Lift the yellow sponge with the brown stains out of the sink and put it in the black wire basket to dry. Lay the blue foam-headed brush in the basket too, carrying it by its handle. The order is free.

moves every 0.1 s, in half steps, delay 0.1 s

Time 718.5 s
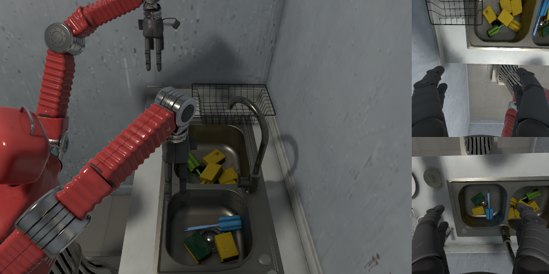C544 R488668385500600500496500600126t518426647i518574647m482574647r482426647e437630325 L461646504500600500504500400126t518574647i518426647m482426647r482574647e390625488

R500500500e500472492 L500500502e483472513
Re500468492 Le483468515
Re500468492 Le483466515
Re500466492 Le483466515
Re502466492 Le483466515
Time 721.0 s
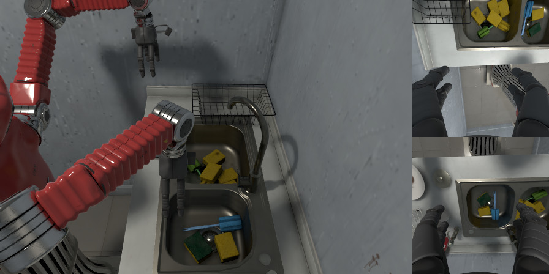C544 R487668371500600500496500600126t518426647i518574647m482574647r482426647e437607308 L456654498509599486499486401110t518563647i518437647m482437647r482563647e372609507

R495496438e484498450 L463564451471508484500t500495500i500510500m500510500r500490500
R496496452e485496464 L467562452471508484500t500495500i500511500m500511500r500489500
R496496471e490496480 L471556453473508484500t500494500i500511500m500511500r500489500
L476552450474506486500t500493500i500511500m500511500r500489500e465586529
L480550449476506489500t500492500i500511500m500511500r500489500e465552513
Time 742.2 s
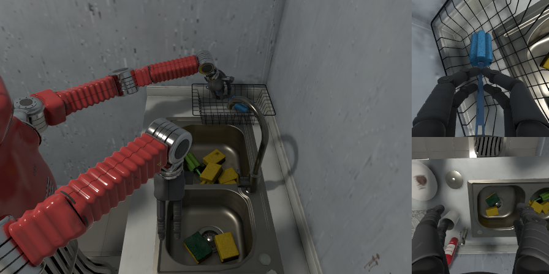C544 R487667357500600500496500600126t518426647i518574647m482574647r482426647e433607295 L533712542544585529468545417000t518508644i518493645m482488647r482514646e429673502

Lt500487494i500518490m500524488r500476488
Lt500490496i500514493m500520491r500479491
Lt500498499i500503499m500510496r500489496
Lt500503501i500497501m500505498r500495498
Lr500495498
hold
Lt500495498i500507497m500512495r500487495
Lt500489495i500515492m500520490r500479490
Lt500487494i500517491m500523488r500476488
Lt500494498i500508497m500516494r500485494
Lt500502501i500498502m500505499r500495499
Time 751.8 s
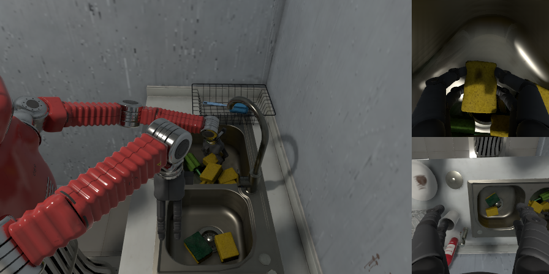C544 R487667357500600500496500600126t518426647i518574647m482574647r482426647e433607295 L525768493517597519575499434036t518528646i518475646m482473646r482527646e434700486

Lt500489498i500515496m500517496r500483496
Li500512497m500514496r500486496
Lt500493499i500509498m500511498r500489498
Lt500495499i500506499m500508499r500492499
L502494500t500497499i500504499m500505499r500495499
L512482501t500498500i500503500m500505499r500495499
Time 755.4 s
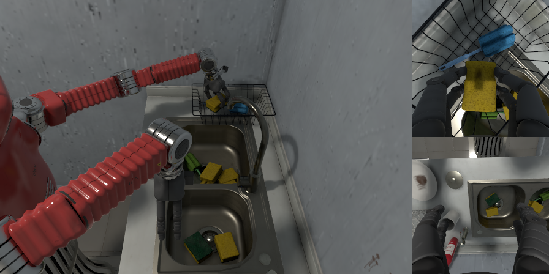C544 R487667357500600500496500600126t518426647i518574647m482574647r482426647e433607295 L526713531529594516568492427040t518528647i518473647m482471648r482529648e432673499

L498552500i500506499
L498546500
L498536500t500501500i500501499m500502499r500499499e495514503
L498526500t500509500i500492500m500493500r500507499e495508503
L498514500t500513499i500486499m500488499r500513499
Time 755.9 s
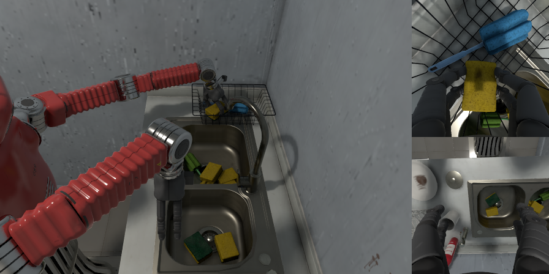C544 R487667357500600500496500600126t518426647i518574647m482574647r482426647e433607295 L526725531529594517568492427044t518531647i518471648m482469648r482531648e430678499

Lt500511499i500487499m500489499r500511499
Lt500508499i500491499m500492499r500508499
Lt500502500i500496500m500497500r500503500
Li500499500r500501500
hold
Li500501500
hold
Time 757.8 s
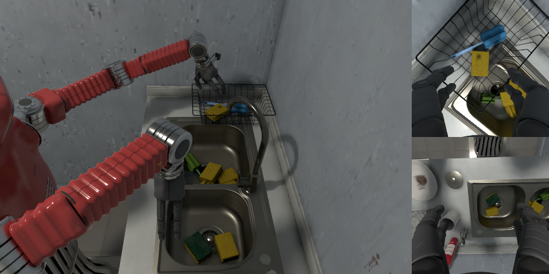C544 R487667357500600500496500600126t518426647i518574647m482574647r482426647e433607295 L515693525529594517568492427101t518559647i518442647m482442647r482558647e422668508

L447458470t500510500i500489500m500489500r500511500
L456472474i500492499m500492499r500508499
L465480480t500504500
L478488487r500501500
Li500499500
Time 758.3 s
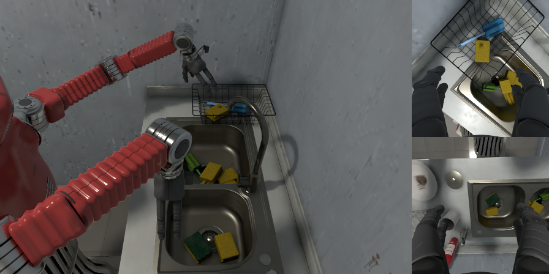C544 R487667357500600500496500600126t518426647i518574647m482574647r482426647e433607295 L503683518529594517568492427126t518573647i518427646m482427647r482573646e415668513

hold
hold
hold
hold
hold
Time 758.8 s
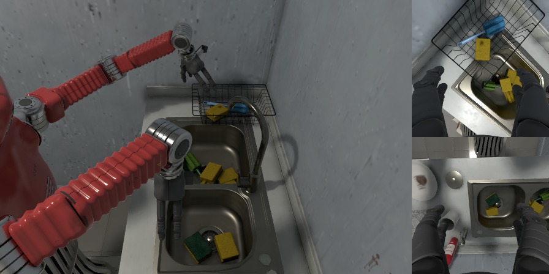C544 R487667357500600500496500600126t518426647i518574647m482574647r482426647e433607295 L502683517529594516568492427126t518574647i518426646m482426646r482574647e414668514

hold
hold
hold
hold
hold
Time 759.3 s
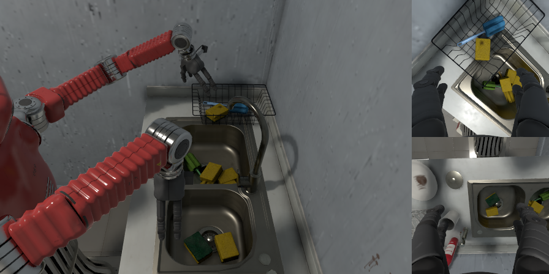C544 R487667357500600500496500600126t518426647i518574647m482574647r482426647e433607295 L502683517529594516568492427126t518574647i518426646m482426646r482574647e414668514

done
